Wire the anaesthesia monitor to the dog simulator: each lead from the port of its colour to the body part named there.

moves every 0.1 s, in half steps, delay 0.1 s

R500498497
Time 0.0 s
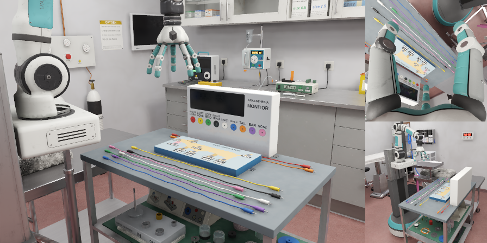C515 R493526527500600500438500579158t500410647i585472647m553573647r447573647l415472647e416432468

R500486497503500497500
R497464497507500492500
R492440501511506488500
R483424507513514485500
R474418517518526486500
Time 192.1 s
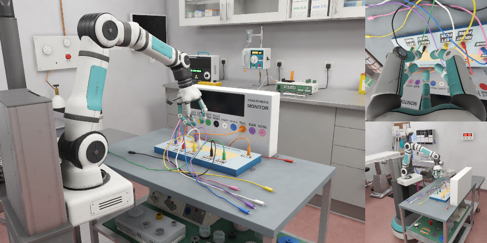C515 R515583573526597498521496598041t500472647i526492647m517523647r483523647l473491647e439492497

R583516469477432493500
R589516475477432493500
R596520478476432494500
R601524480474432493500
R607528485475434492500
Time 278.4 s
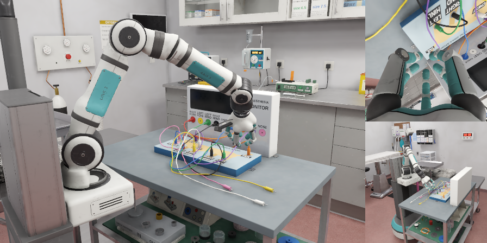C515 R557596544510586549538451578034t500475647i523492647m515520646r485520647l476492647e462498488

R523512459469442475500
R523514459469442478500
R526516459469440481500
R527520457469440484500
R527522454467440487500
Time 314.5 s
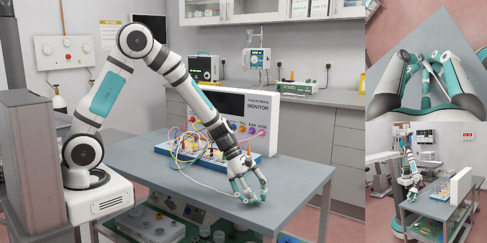C515 R559625486549577458442564550027t500479646i518494646m513517647r487517646l479493646e466500492

hold
hold
R498498499
hold
Ri501500500m499500499
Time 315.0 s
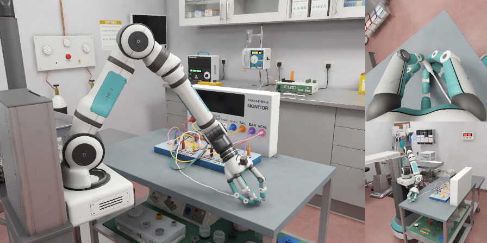C515 R559625486551574457444567548027t500479646i518494646m513517647r487517646l479493646e466500492

Rt500497501i504499501m501502500r499502500l497499500
Rt500492501i509498501m504506500r497506500l493498500
Rt500490500i510497500m505507500r495507500l491497500
Ri508497500m504506500r496506500
Rt500496500
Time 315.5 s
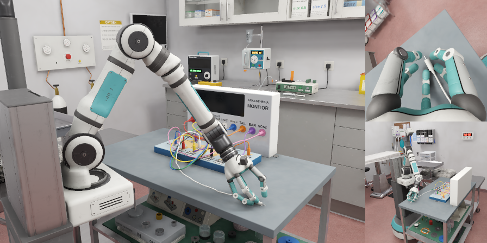C515 R559625486551574457444567548042t500470646i527491646m517523646r483523646l472491646e466500492

hold
Ri501500500m501502501r499502501
Rm501503501r499502501
hold
R498498499r499503501
R498492499m502503501
R498484499r499503501
R498474499m501501500r499501500
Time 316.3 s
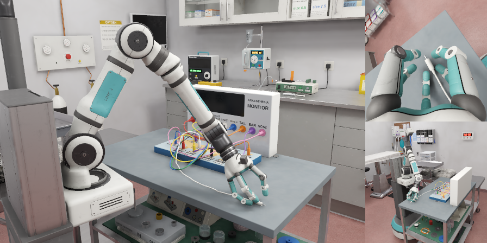C515 R559624486551574457444567548047t500469647i530490646m519526647r482526647l470490646e465500492

R498470499503500503500t500503500i498501500m498498500r501497500l502501500
R499478502512500516500t500505500i496501500m497495500r503495500l504501500
R502488504522500527500t500505500i496501500l504501500
R505492507526500528500t500504500i496501500m497496500r503496500l505501500
R502492507527500529500t500501500i498501500m498498499r502498499l502501500
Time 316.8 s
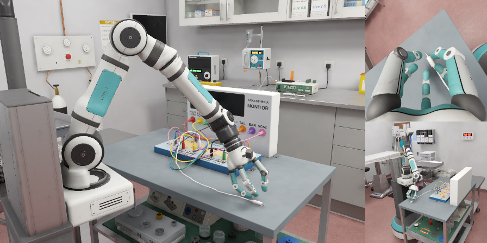C515 R559619487541585465436553555039t500474647i526491646m517522647r484522647l473491646e461498489

R502492507528500532500t500501500m499499500
R502494510529500534500i499500500m499499500r501499500l501501500
R502494510531500535500i499500500
R501494508531498538500l501500500
R501494508526498531500
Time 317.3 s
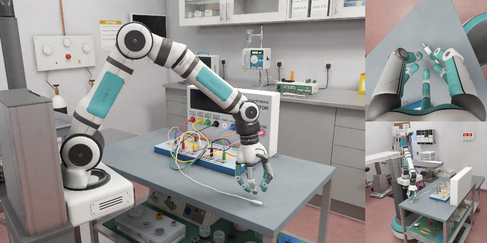C515 R559618491508599493424510565035t500475647i524492646m515521647r485520647l476492647e469501484

R499496504515500516500
hold
hold
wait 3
R500500500
hold
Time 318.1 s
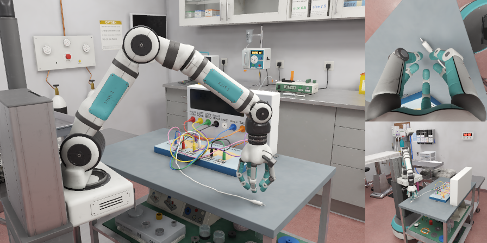C515 R559618492501600500424501565034t500475647i524492646m515520647r486520647l476492647e472503483

hold
hold
R491510492489498485500t500503500i497501500m498497500r502497500l503501500
R486522485478496473500t500505500i496502500m497496500r503495500l505502500
R482524484474496469500t500505500i496502500m497495500r503495500
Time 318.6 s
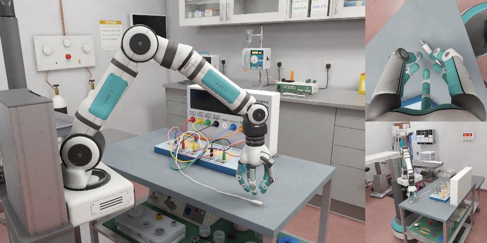C515 R558621490511599492424513563030t500477647i522493647m513519647r487518647l478493647e468501484

R483524485474496469500t500505500i495502500m497495500r503495500l505502500
R487522494477498472500t500504500i495501500l504501500
R493522502481498476500t500501499i498500499m498498499r502498499l502500499
R497516503489498485500t500501500i499500500l501500500
R498508499
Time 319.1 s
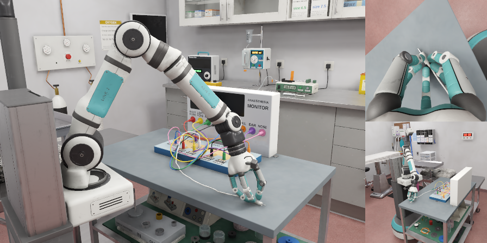C515 R556627489533591474429542556019t500482646i517494646m510514646r490514646l483494646e464499488

R502502494502502501500t500499500i501500500m501501500r499502500l499500500
R505498491505502507500t500495500i504499500m503504500r497505500l496499500
R508498491508500509500t500493500i506498500m505506500r495506500l494498500
R508498491511500512500t500494500r496505500l494498500
R509498489512500516500
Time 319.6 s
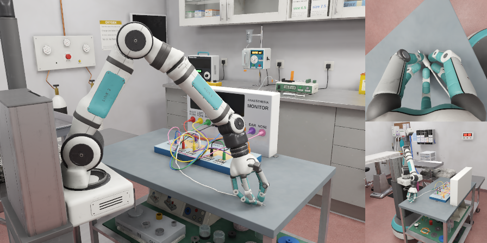C515 R558627487527594479427534559030t500476647i522493646m514518646r487518646l478493646e467500486

R509500489515500519500
R508502491518500522500
R507504492520500526500t500502500i498501500m499500500r501499500l501500500
R504502495520500526500t500505500i495502500m497497500r502497500l504501500
R503502497517500520500t500499500
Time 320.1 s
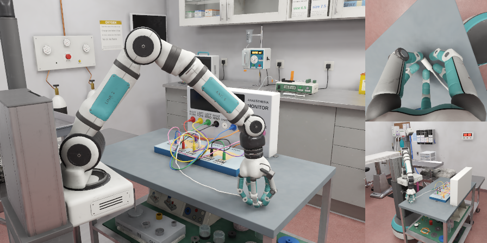C515 R560628486506600495422507562031t500477647i522493647m514519646r486519646l477492646e475505482

R500500497509498511500t500498500i496501500m498497500r502497500l504502500
R500500497t500501500m500499500r501499500l501500500
R500498497500500500500
Ri500500499
Rt500502499i500500499
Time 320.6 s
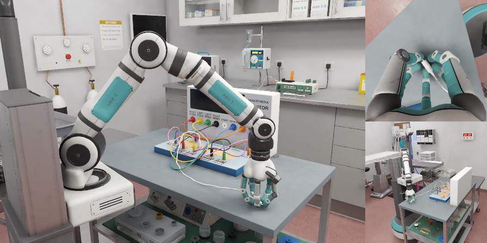C515 R560628485501600499422501562027t500478647i518494647m513517646r488517647l480493646e477506481

R497498500498500499500m499500499l501501499
R496496502491500486500t500502500
R493494502480500474500
R492492503474500469500
R490492505472500465500
